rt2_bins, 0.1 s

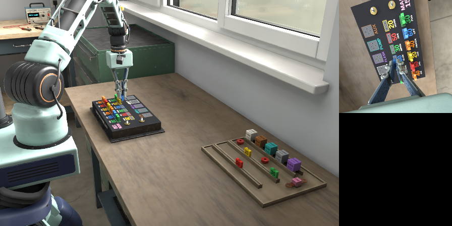R 387 447 104, 0 -2 -100, -100 1 0, 8. Base. Camera -14 -897 645, 38 83 -41, 91 -42 0

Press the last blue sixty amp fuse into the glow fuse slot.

0 128 128 125 128 128 128 255 128 128 128
